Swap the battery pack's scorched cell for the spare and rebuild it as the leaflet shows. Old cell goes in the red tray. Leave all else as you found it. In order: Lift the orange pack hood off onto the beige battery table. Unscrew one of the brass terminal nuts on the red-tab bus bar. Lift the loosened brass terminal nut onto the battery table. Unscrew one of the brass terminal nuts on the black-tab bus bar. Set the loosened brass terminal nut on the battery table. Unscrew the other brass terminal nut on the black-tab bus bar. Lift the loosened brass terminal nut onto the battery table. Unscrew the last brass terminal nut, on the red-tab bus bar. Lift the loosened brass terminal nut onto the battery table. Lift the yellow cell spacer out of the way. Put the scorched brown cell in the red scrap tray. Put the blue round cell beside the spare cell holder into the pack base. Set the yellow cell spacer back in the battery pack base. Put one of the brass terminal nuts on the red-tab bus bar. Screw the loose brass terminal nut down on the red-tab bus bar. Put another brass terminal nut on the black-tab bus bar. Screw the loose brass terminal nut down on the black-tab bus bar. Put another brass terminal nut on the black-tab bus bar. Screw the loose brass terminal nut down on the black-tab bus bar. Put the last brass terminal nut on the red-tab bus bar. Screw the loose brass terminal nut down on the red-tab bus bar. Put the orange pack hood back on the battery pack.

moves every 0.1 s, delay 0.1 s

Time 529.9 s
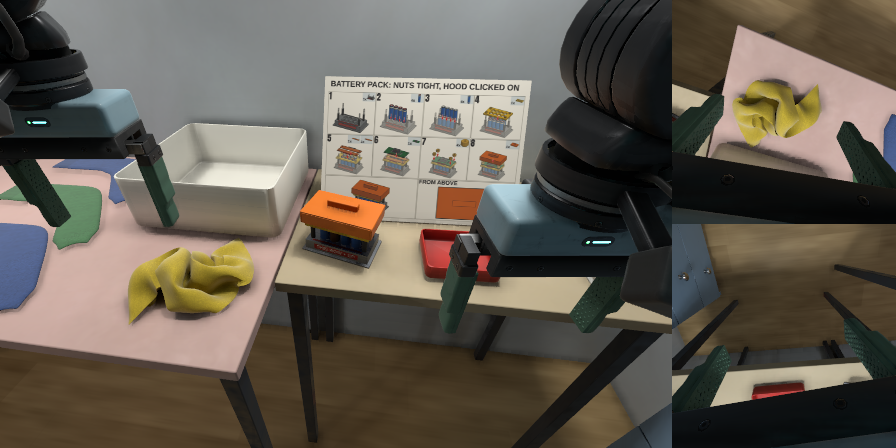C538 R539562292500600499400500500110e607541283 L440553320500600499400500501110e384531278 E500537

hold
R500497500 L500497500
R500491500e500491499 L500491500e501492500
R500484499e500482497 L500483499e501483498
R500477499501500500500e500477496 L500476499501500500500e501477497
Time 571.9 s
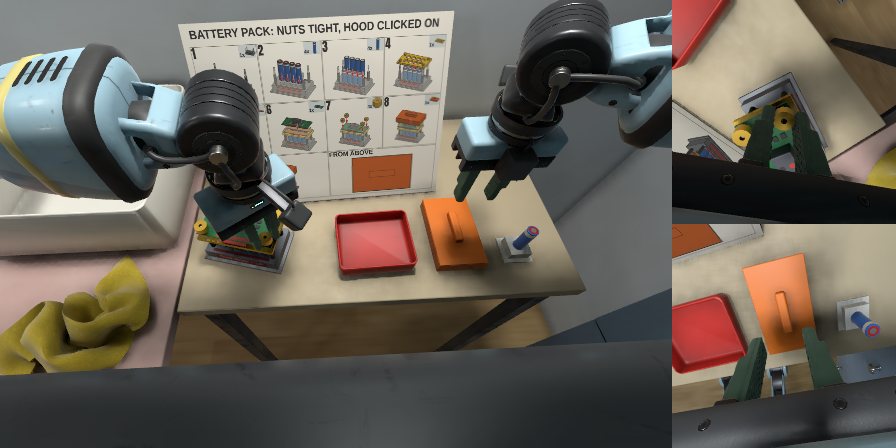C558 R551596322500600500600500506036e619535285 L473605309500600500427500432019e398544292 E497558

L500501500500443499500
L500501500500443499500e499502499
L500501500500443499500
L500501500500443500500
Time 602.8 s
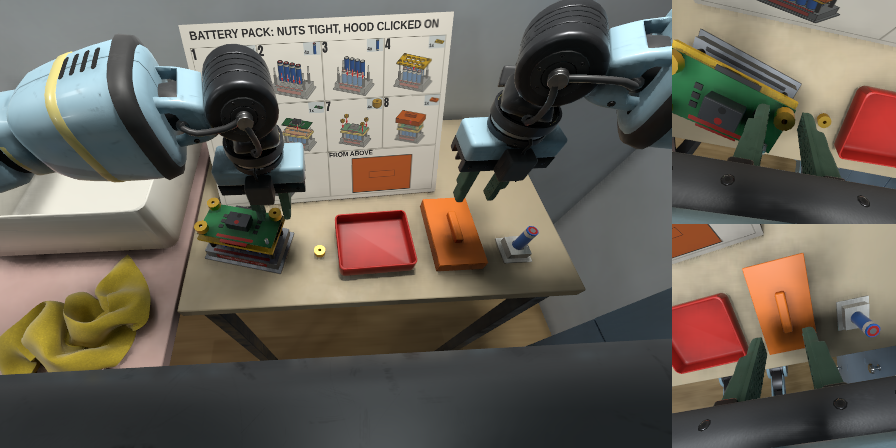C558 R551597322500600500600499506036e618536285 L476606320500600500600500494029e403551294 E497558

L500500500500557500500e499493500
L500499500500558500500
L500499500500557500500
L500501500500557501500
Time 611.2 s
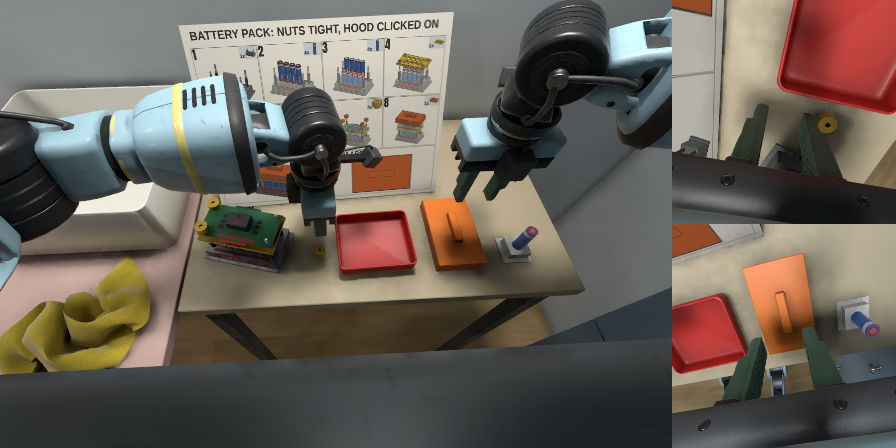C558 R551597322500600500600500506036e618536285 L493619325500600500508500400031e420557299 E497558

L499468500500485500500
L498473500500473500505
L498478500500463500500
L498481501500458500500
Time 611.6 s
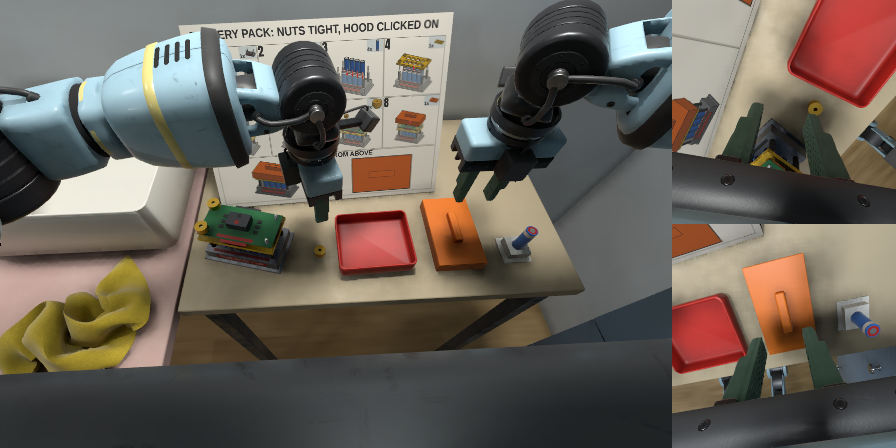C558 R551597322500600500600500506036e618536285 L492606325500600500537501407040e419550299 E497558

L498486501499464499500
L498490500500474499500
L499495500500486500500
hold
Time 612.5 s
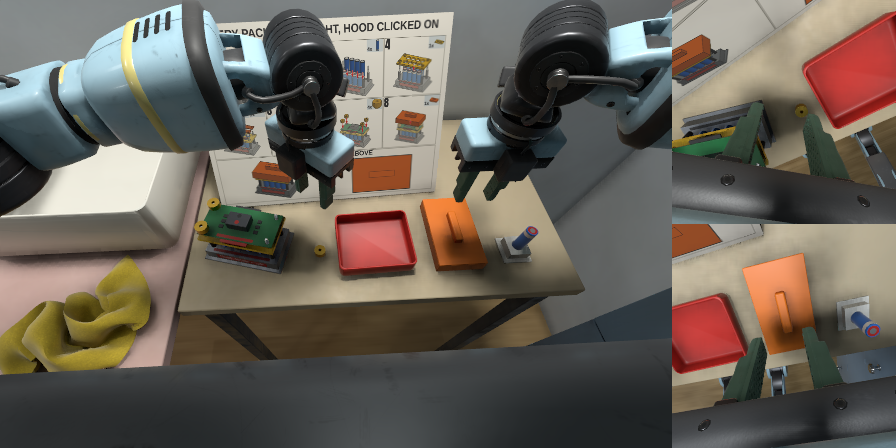C558 R551597322500600500600500506036e618536285 L491600326500600500576500435040e418548299 E497558

L505493482500501500530
L509489471500502500500
L511486463500502500521
L512485460500502500500
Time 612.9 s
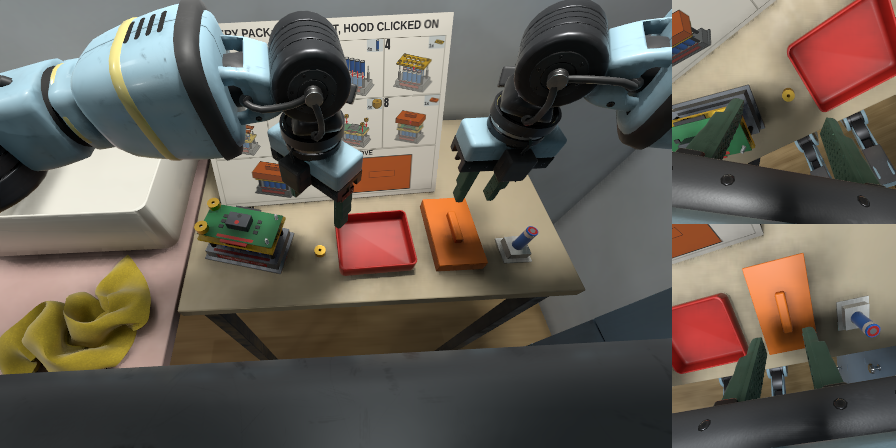C558 R551597322500600500600500506036e618536285 L494597316500600500575500434082e418547300 E497558

L512485460500503500521
L512485460e511489503
L512485461499502501500
L509488468499502501500
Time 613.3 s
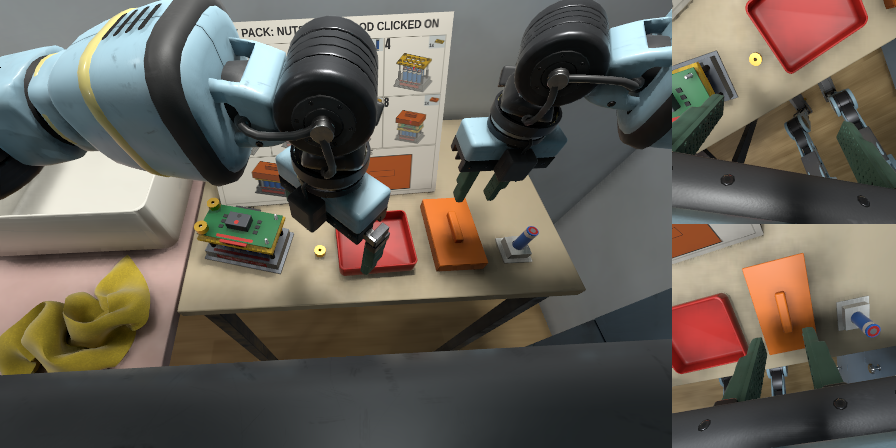C558 R551596322500600500600500506036e618535285 L499590298500600500573500432110e421544300 E497558

L507491477
L503496488
hold
L500500500
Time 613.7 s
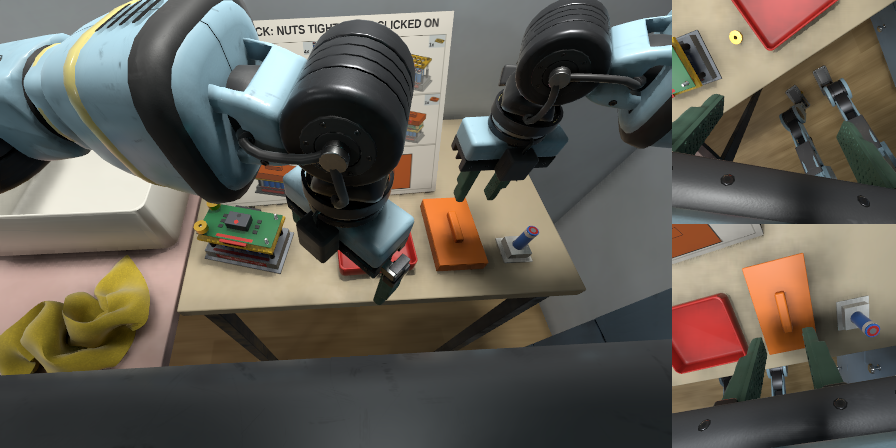C558 R551596322500600500600500506036e618535285 L501586290499600500572500431110e425541301 E497558

hold
hold
B495500500
B487500500
B478500500
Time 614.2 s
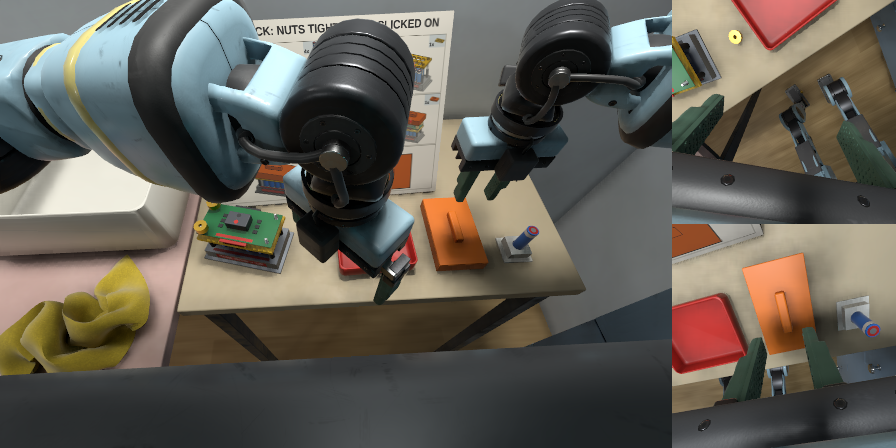C558 R551596322500600500600500506036e618535284 L502586290499600499572500431110e425541300 E497558

B469500500
B461500500
B454500500
B447500500
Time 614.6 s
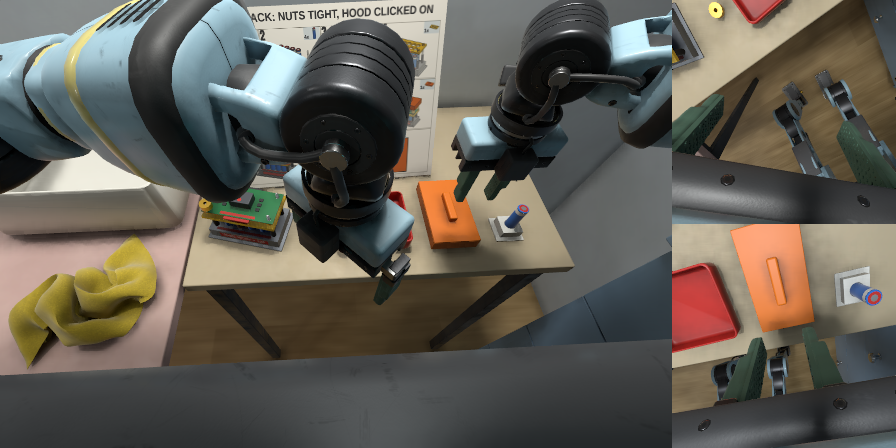C558 R551596322500600500600500506036e618535284 L502586290499600499572500431110e425541301 E497558

B442500500
B437500500
B434500500
B432500500
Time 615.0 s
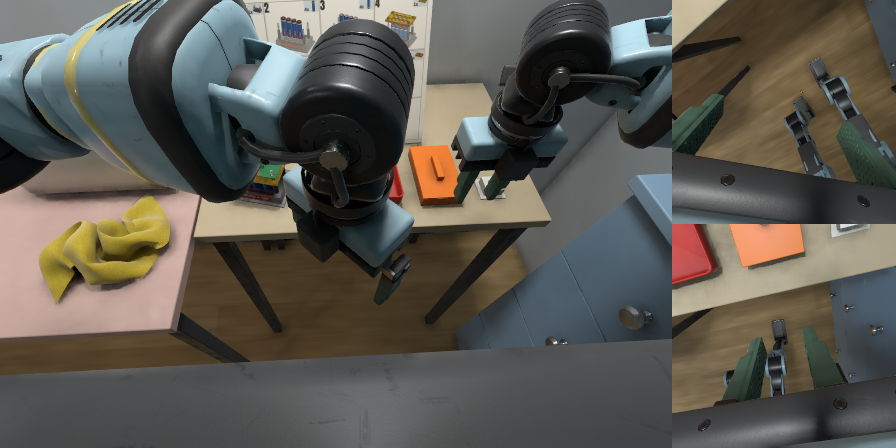C558 R551596322500600500600500506036e618535285 L502586290499600500572500431110e425541301 E497558

B431500500
B431500501
B432500501
B435500500
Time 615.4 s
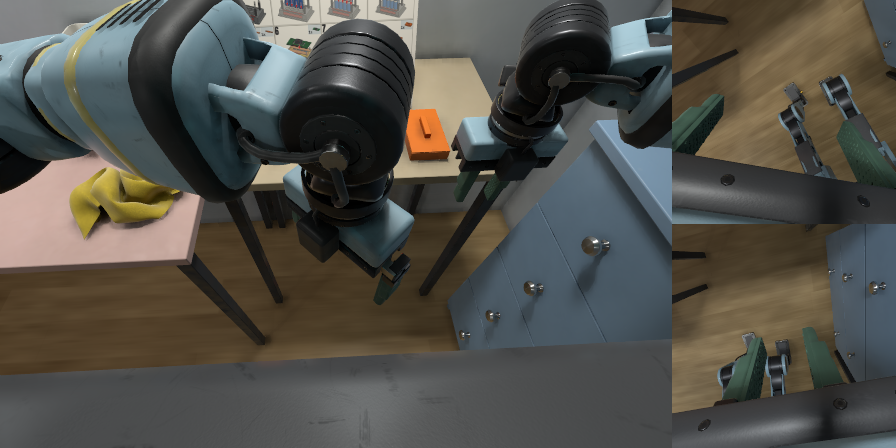C558 R551596322500600500600500506036e618535285 L501586290499600500572500431110e425541301 E497558

B440500500
B445500500
B450500500
B457500500
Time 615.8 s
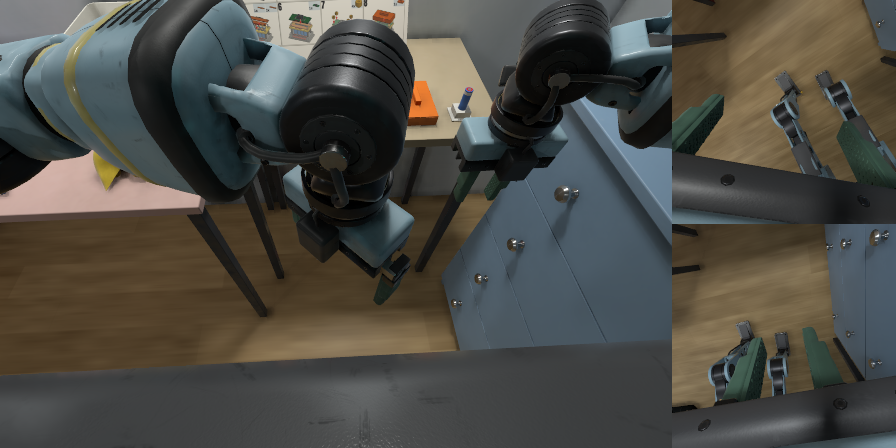C558 R551596322500600500600500506036e618535285 L501586290499600500572500431110e425541301 E497558

B465500500
B473500500
B482500500
B491500500
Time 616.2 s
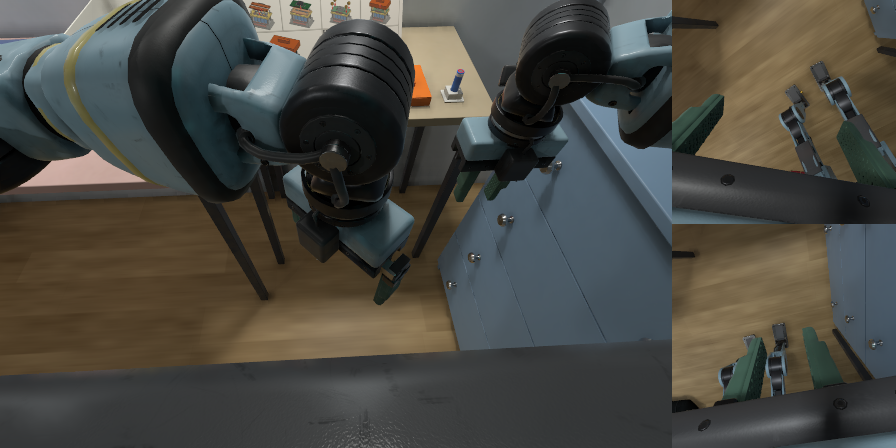C558 R551596322500600501600500506036e618536285 L501586290499600500572500431110e425541302 E497558

hold
hold
hold
hold
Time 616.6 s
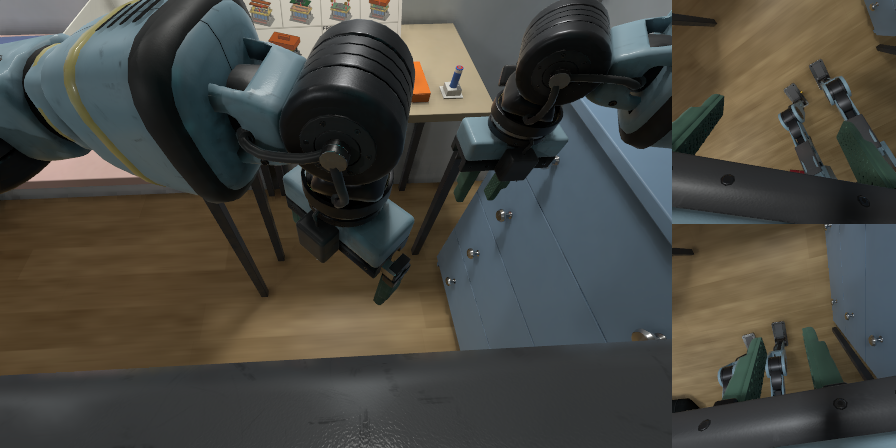C558 R551596322500600500600500506036e619535285 L502586290499600500572500431110e425541301 E497558

hold
hold
hold
hold
B500503500
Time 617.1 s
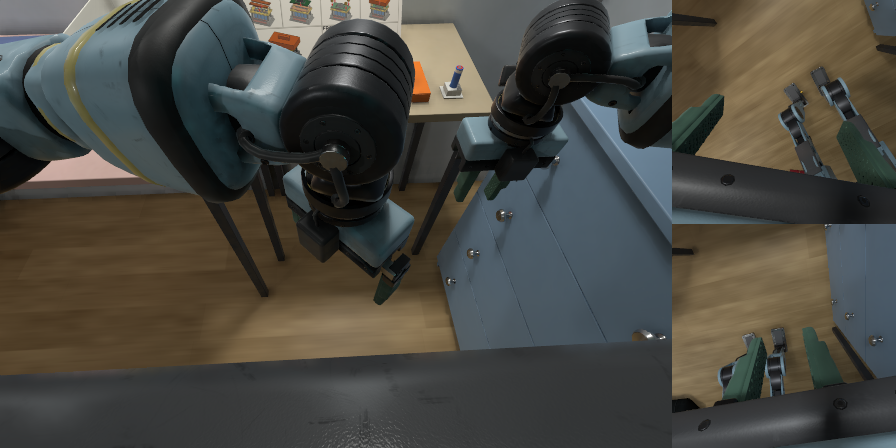C558 R551596322500600500600500506036e618535285 L502586290499600500572500431110e425541301 E497558

B500508500
B500514500
B500520500
B500524500
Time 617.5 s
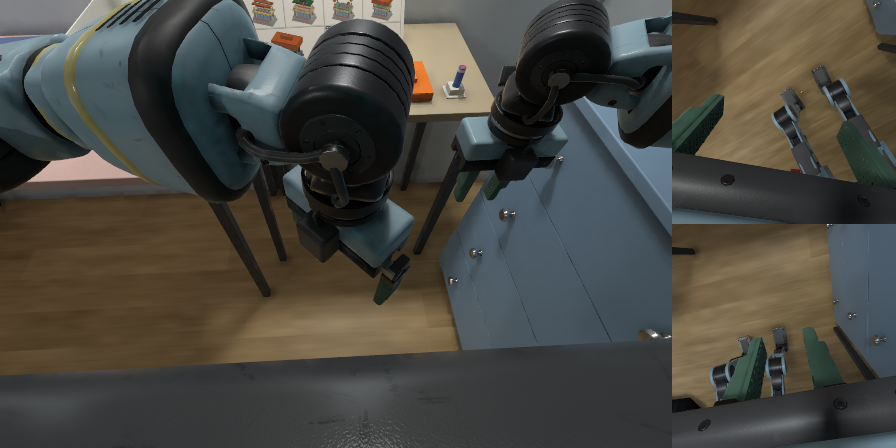C558 R551596322500600500600500506036e618535285 L501586290499600500572500431110e425541301 E497558

B500528500
B500531500
B500533500
B500535500
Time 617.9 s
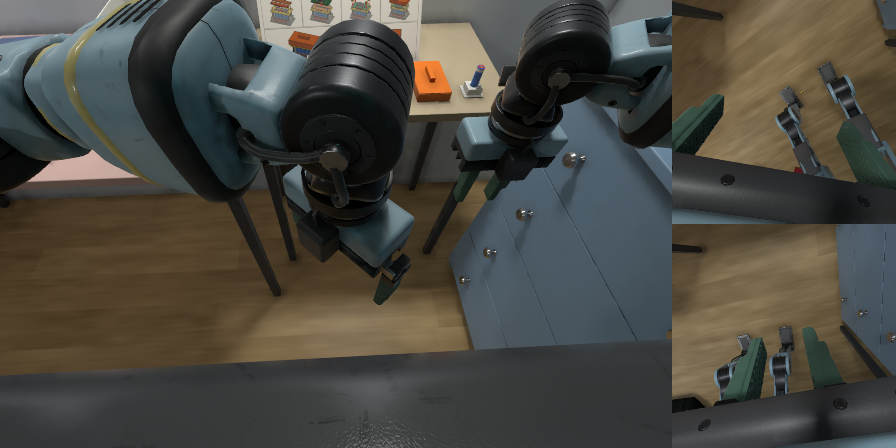C558 R551596322500600500600500506036e618535285 L501586290499600500572500431110e425541301 E497558

B500536500
B500536500
B500535500
B500533500
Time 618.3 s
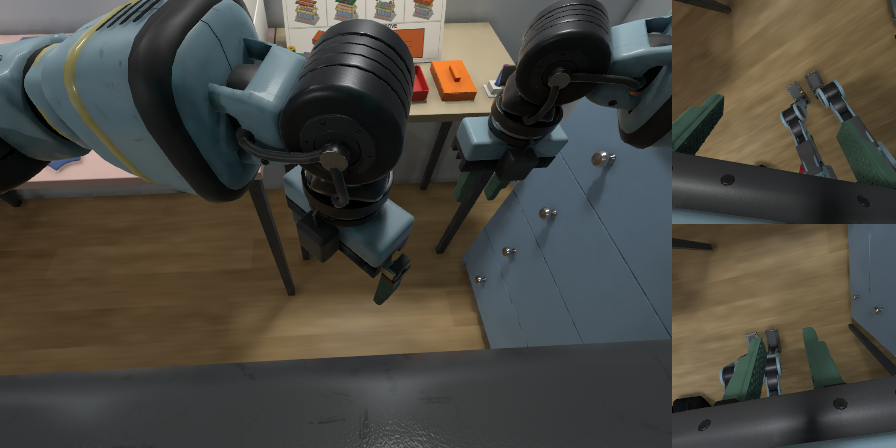C558 R551596322500600500600499506036e619535285 L502586290499600500572500431110e426541301 E497558

B500530500
B500527500
B500523500
B500518500
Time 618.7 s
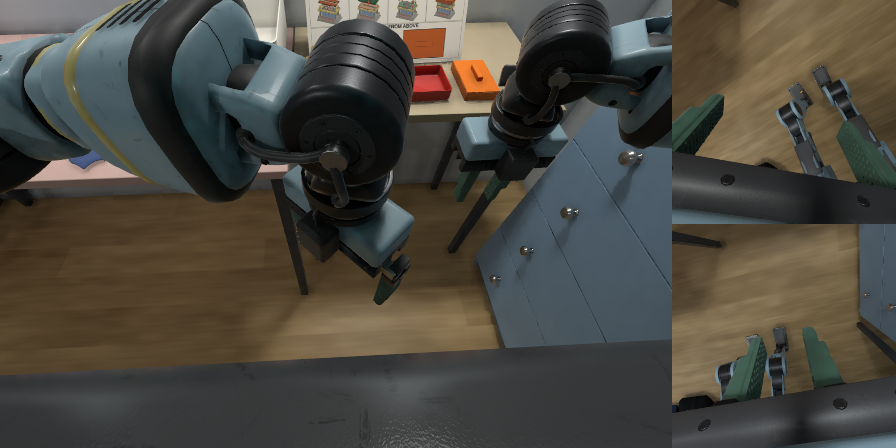C558 R551596322501600500600499506036e619535285 L502586290500600500572500431110e426541301 E497558

B500513500
B500508500
hold
hold
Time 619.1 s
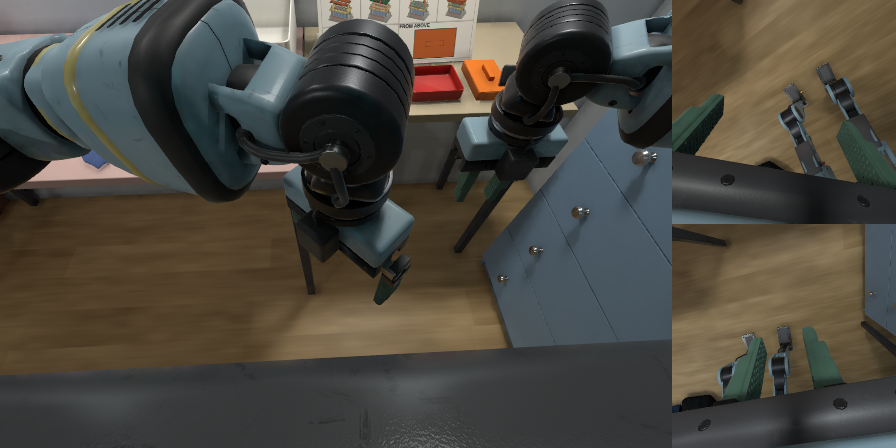C558 R551596322501600500600499506036e619535285 L502586290500600500572500431110e426541301 E497558

hold
hold
hold
hold
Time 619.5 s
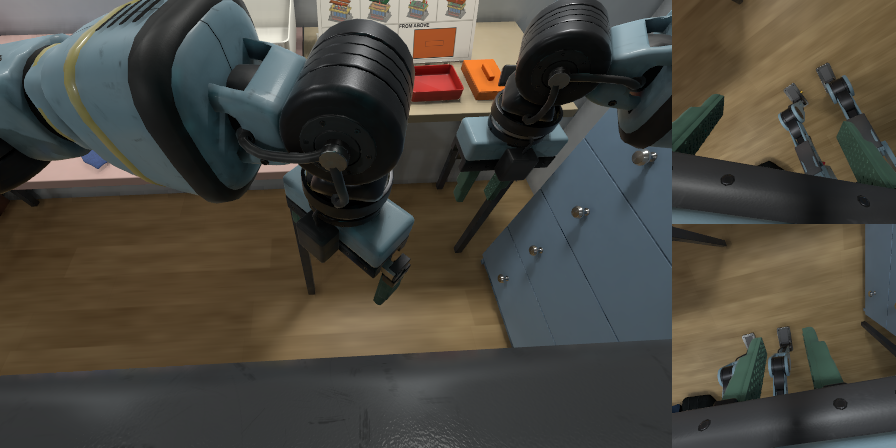C558 R551596322500600500600500506036e618535285 L501586290499600500572500431110e425541301 E497558

R500501500 L500501500
R500505500e500509501 L500504500e500506501
R500509500e501517501 L500508500e501512502
R500511500e501521502 L500512500e501516503
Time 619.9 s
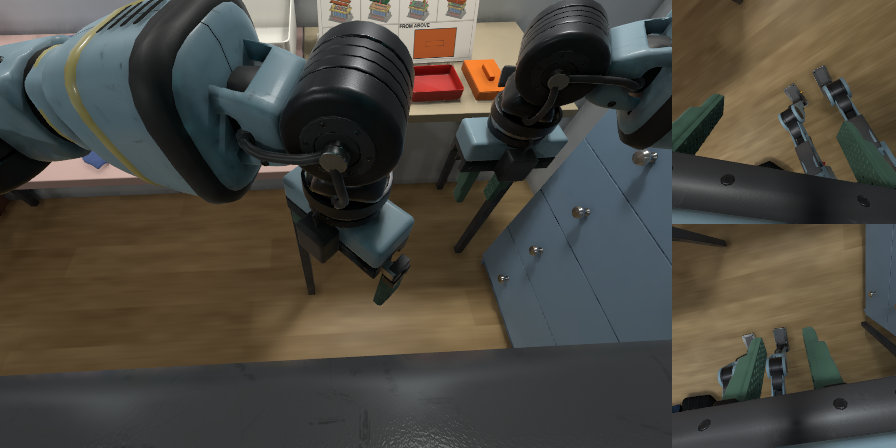C558 R551597322500600500600500506036e618536285 L501586290499600500572500431110e425541301 E497558

R500513500500500500500e501522502 L500514500e501517503
R500517499499500500500e501525502 L500516500499500500500e501521503
R500519500e501527502 L500518500e501523503
R500523500e501529502 L500523500e501525503
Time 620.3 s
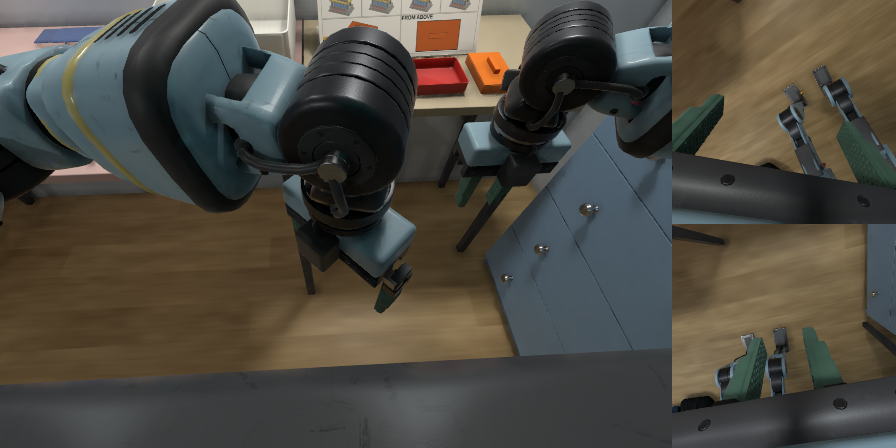C558 R551596319500600500600500506036e619540283 L502586288500600499572500430110e426543300 E497558

R500524500e501529502 L500524500e501525503
R500523500e501528502 L500523500e501525503
R500521500e501527502 L500521500e502524503
R500521500e501527502 L500521500e502524503
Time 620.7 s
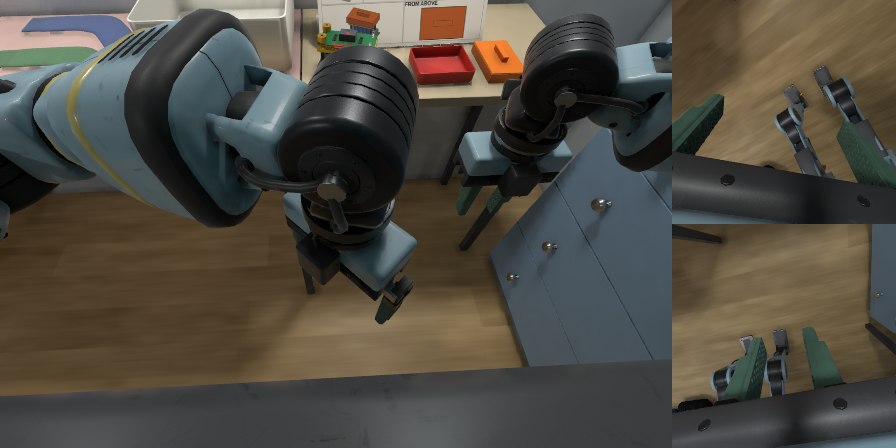C558 R551598316500600499600500506036e620543282 L502587285500600499572499431110e426545298 E497558

R500520500e501526502 L500520500e502523503
R500522500e501526502 L500521500e502524503
R500522500e500526502 L500522500e502524503
R500522500e500526502 L500522500e501524503
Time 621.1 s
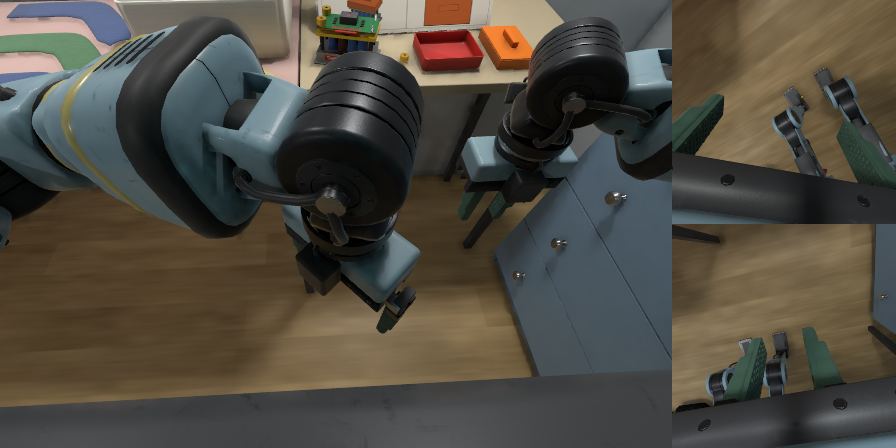C558 R551597314500600500600500506036e620545280 L502587282500600499572499430110e427546297 E497558

R500520501e500524502 L500520500e502522503
R500519500e500523502 L500519500e502521503
R500519500e501522502 L500519501e502521503
R500519500e501523503 L500519501e502521504
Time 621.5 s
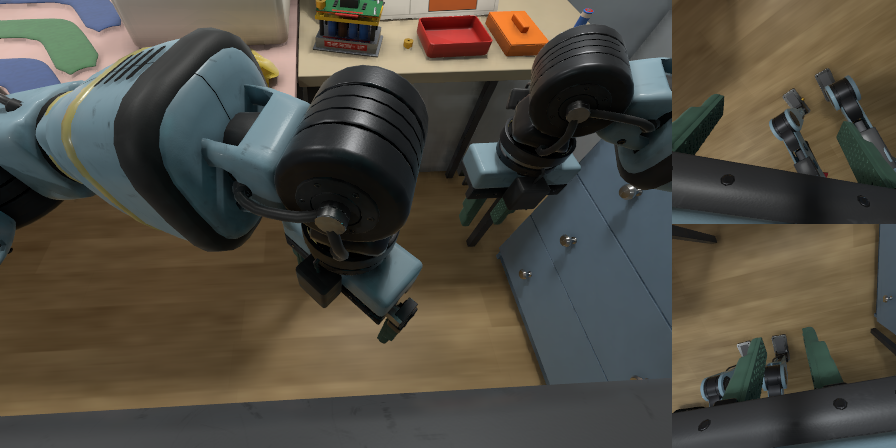C558 R551598312500600500600500506036e620547278 L502587280500600499572499431110e428547296 E497558

R500521500e500525503 L500521500e502523504
R500521500e500525503 L500521500e502524504
R500520500e500525503 L500520500e502523504
R500520500e500524503 L500520500e502523505
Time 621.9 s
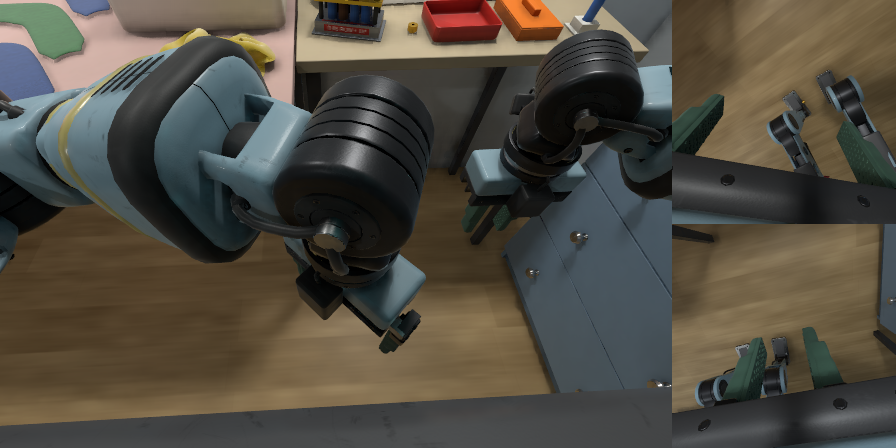C558 R551597309500600500600500506036e621549277 L502587277500600499572499431110e428548295 E497558

R500521500e500525504 L500520500e502524505
R500522501e500526504 L500522500e502525505
R500522501e500526504 L500522500e502524505
R500520500e500525504 L500520501e503523506
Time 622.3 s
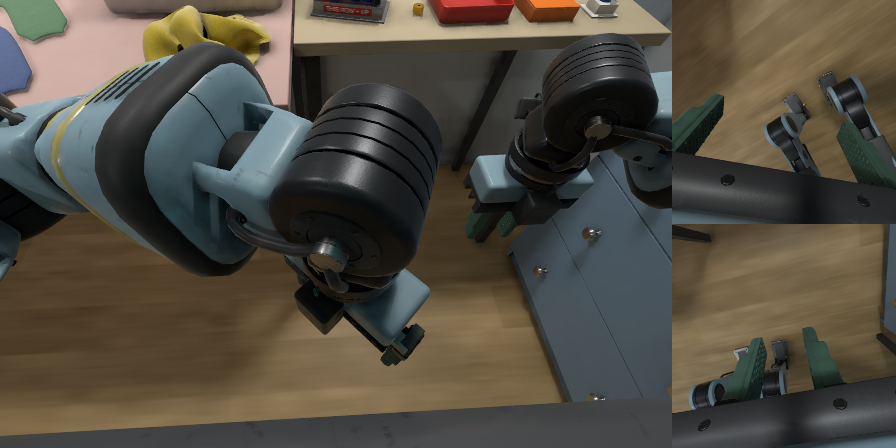C558 R552596306500600500600500506036e621550275 L502586274500600499572499431110e429549294 E497558

R500521500e501527504 L500521501e503524506
R500521500e500527505 L500521500e503525506
R500520500e500526505 L500520500e504524506
R500521500e500526505 L500520500e503524506
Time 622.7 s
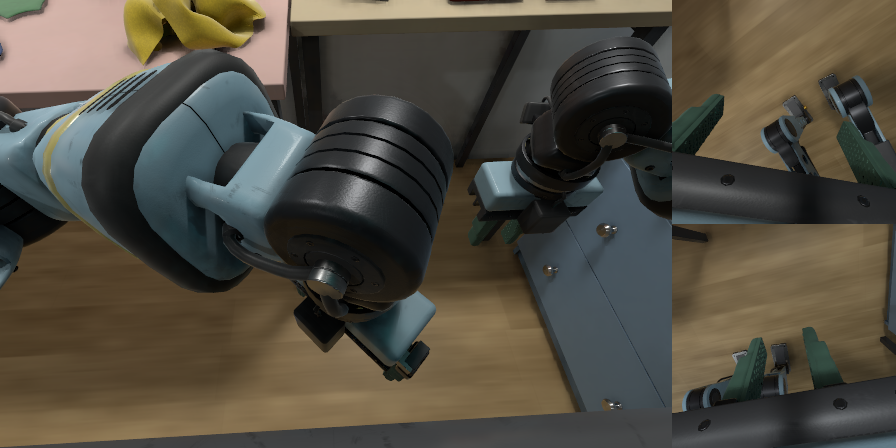C558 R552595302500600500600500506036e622551273 L502585271500600499572499431110e430549293 E497558

R500520500e500526505 L500520500e503524507
R500520500e500526505 L500521500e504525507
R500520500e500526505 L500521500e504525507
R500521500e500527505 L500520500e504524507
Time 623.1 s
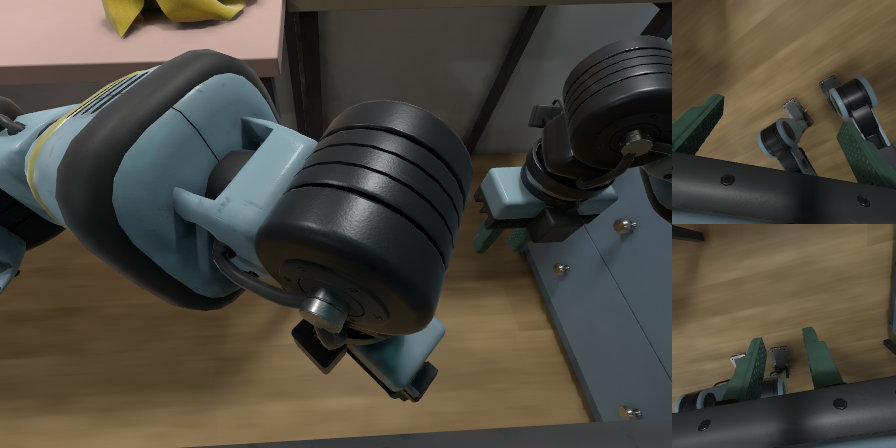C558 R552593298500600500600500506036e622551271 L503583267500600499572499431110e432548292 E497558

R500521500e500527505 L500521500e504524507
R500520500e500526505 L500521500e504524507
R500520500e500526505 L500520500e504524506
R500519500e500525505 L500519500e504523506
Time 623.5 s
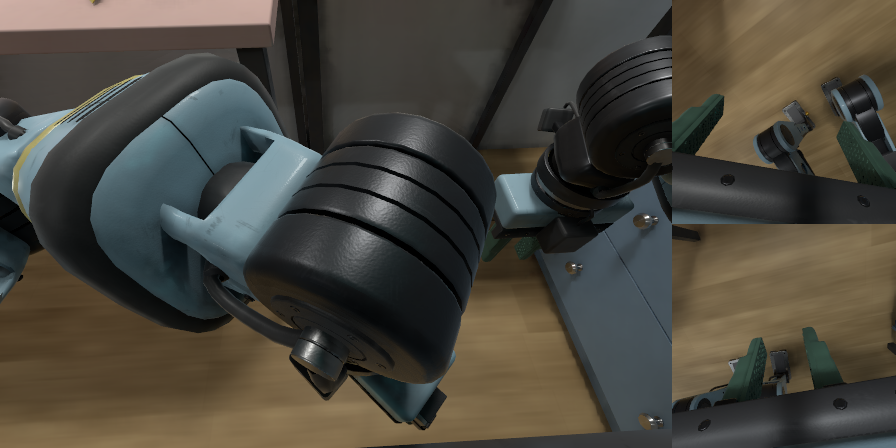C558 R552591294500600500600500506036e623552269 L503581263500600499572499431110e434548291 E497558

R500520500e500526505 L500520501e504522506
R500521500e500527504 L500522502e502523506
R500522499e499526503 L500521503e501523505
R500520500e499524503 L500518503e501520504
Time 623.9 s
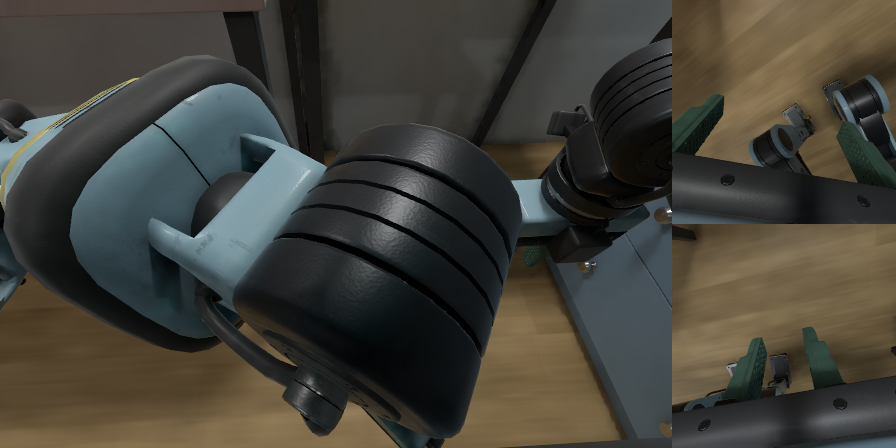C558 R552590291500600500600500506036e623553268 L503580260500600499572499431110e435548291 E497558

R500517500e499522503 L500514502499500500500e501516504
R500514500e499519502 L500510502e501512504
R500511500501500500500e499515501 L500507501500500500500e501508502
R500508500e499511499 L500504501
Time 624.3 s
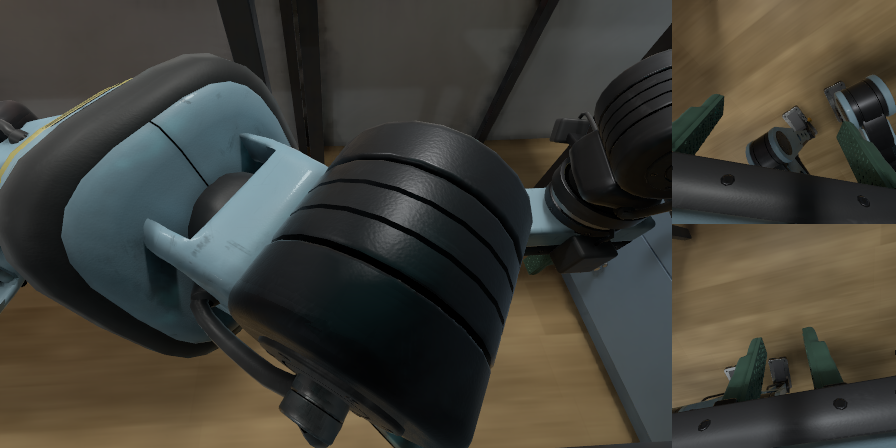C558 R552590289500600500600500506036e623555267 L503578259500600498572499430110e436548290 E497558

R500506499e498508499 L500502501
Re499505499
hold
hold
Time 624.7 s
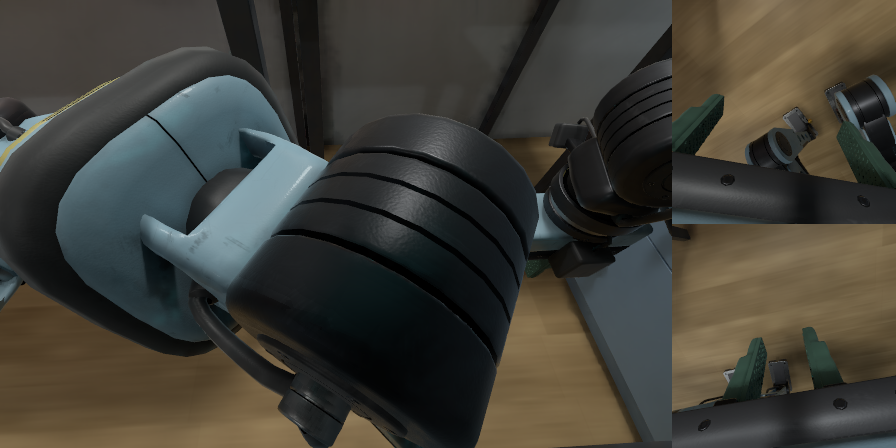C558 R552591289500600501600500506036e623558266 L503578259500600498572499430110e436547290 E497558

hold
L495510502500506500482e490499500
L490522504500513500464e480495500
L485533507500520500500e472493499
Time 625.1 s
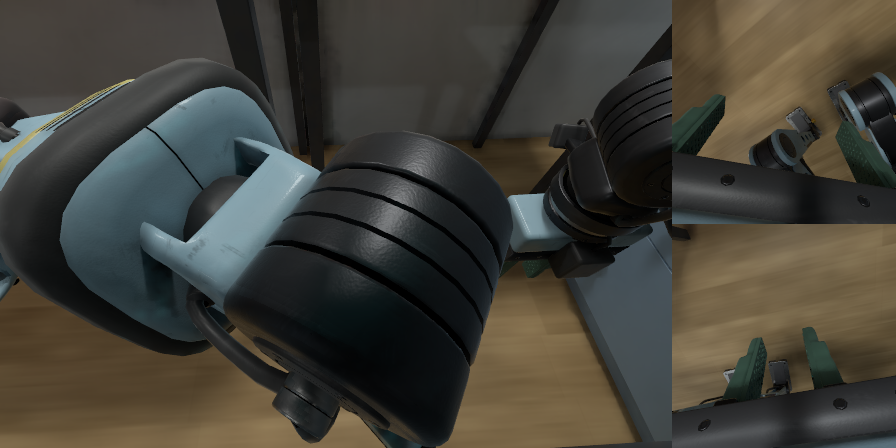C558 R552591289500600501600500506036e623558266 L501581260499600498567499426100e434547290 E497558

L481541509501525500463e468504496
L479545510501528499500e468516492
L479546510500529499474e468520490
L479546510500529500500e470519489
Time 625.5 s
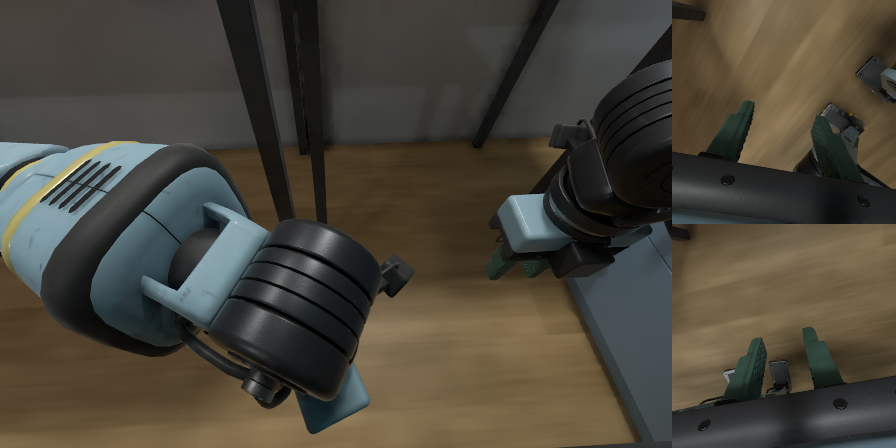C558 R552591289500600501600500506036e623558266 L493600264500600499535499406049e422549289 E497558

L479546510500528500488e473516488
L480546508500528500500e476515488
L483546504498528499500e481513489
L491546493493529499500
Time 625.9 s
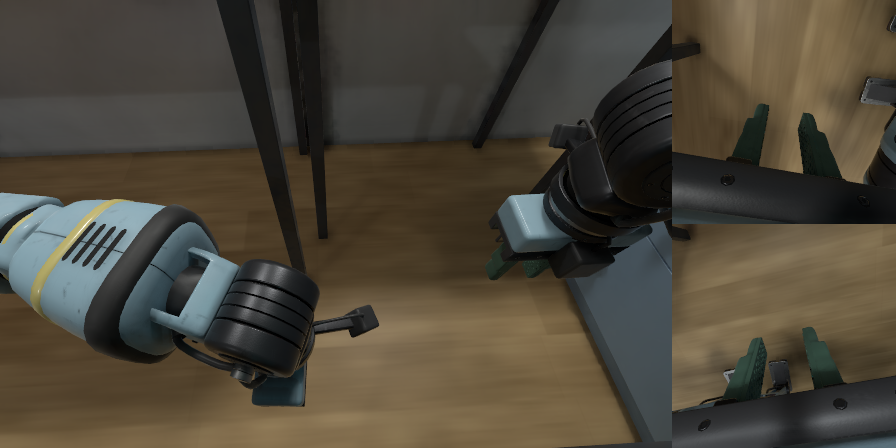C558 R552591289500600501600500506036e623558266 L485620267500600499493499400030e410557284 E497558

L499545483489529499500
L504545477486528498500
L505545474485528497500
L506545473484528496500
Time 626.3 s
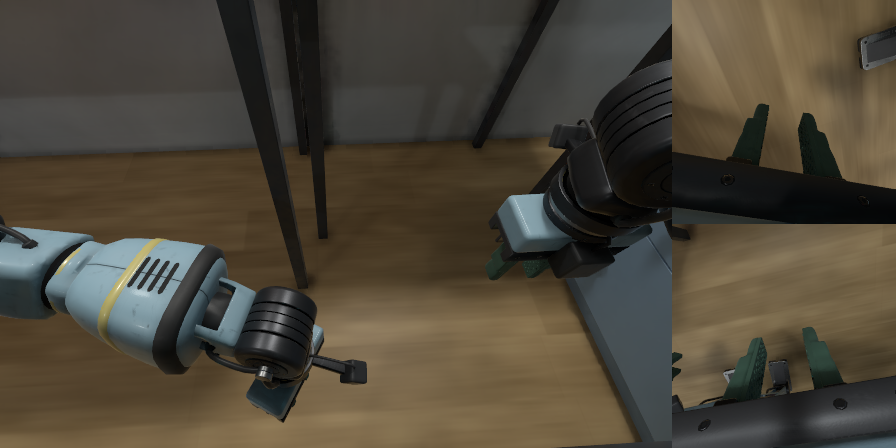C558 R552591289500600501600500506036e623558266 L484640260498598481452483414030e410565281 E497558

L506545474484527494500
L506545474484527492500
L506543474483526491500
L507539472482525489500
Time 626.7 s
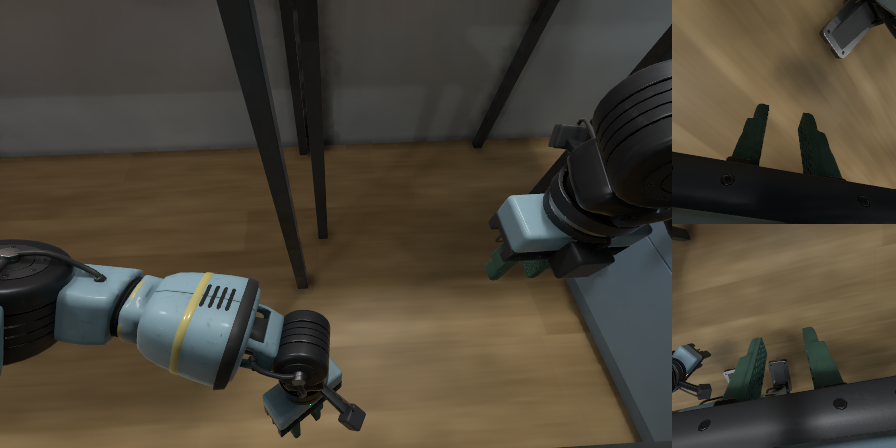C558 R552591289500600501600500506036e623558266 L487660248495591459420472447030e417577277 E497558

L508535469481523488500
L509530467479521487500
L509526465478520486500
L510524465478519485500
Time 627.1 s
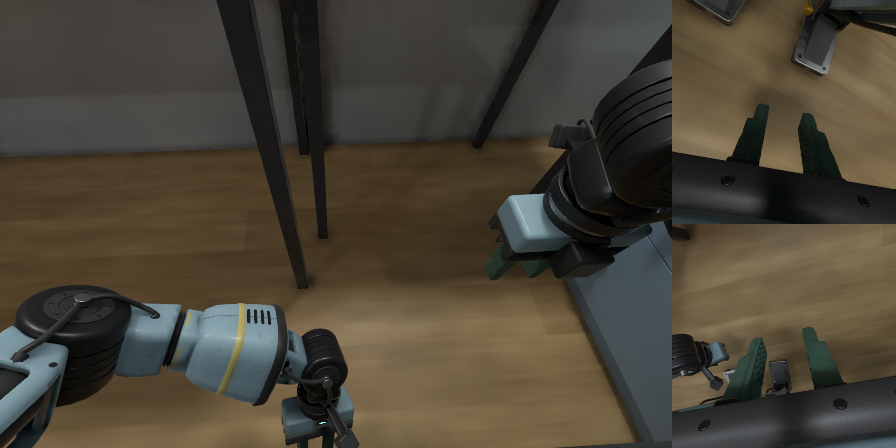C558 R552591289500600501600500506036e623558266 L490674234492576435404477485030e427590270 E497558

L510523466478517485500
L507520467481512487500
L504517468484508491500
L500513470488505496500
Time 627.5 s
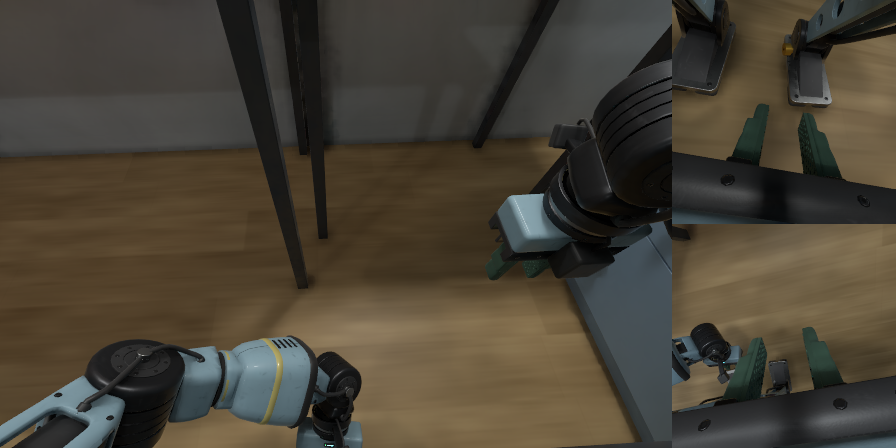C558 R552591289500600501600500506036e623558266 L494684219490554416401497510030e440601257 E497558

L499510471492502499500
L497510472493500500500
L497510472493500501500
L498508477495500501500
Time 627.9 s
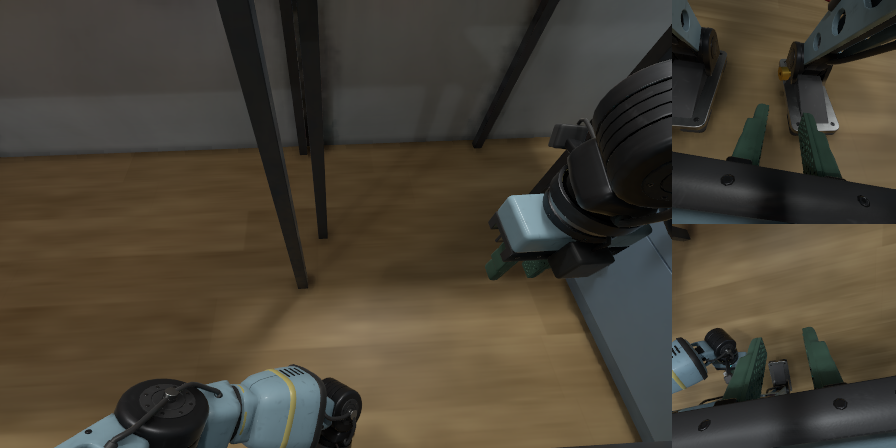C558 R552591289500600501600500506036e623558266 L493688206488542410401500513030e447607247 E497558

L498505484497500501500
L499503492498500500500
hold
hold
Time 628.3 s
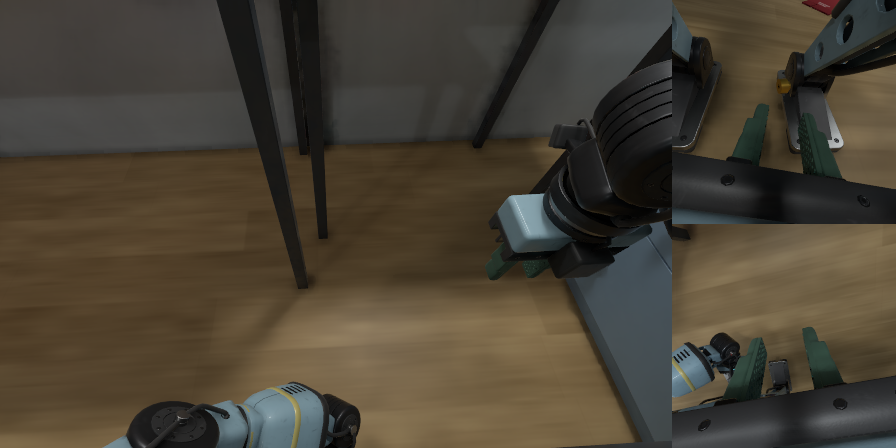C558 R552591289500600501600500506036e623558266 L492690200488537408401500513030e451609241 E497558

hold
hold
L501500498500498502500
L503500494500497503500
L505500490499495504500
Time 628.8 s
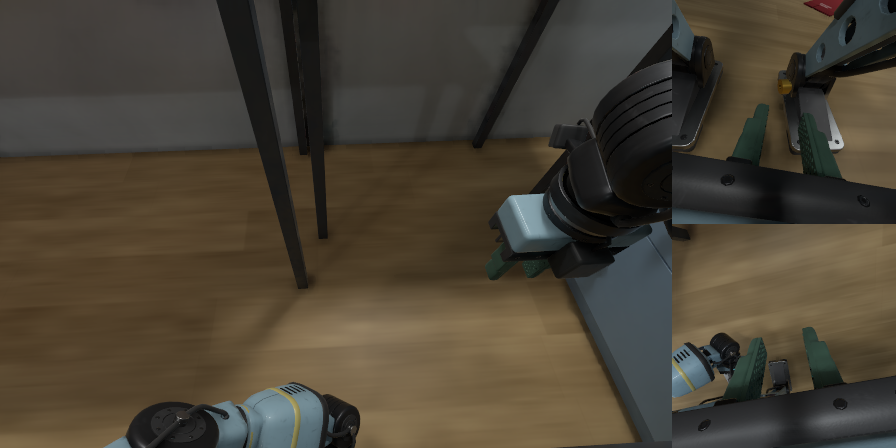C558 R552591289500600501600500506036e623558266 L493690199489537408401499511030e451609241 E497558

L506501488499493505500
L506501487499492506500
L507500487499493506500
L507501487499493506500
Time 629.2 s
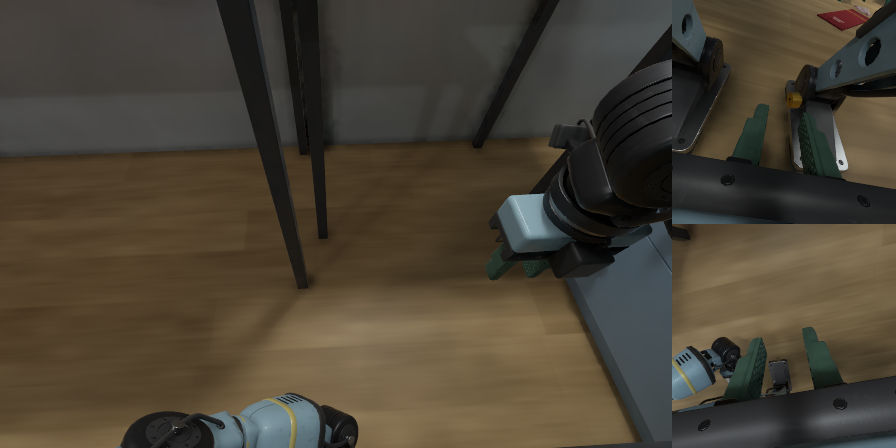C558 R552591289500600501600500506036e623558266 L495690194495535407400491502030e449611239 E497558

L507501487500492506500
L505501490500494505500
L503501493499496503500
L502500496
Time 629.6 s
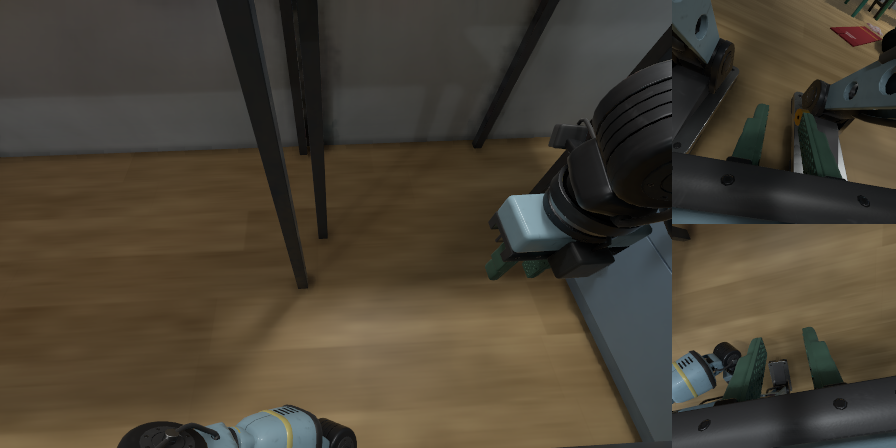C558 R552591289500600501600500506036e623558266 L498691189501535406402483493030e448612236 E497558

L501500499500499500500
hold
hold
hold
Le501498505
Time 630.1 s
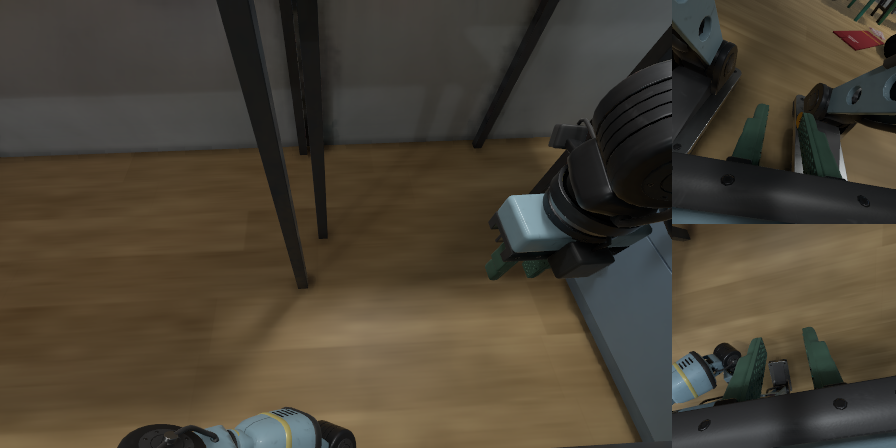C558 R552591289500600501600500506036e623558266 L498691189502534406402482491030e447612236 E497558

hold
Le503497508
L500500499
L499500498
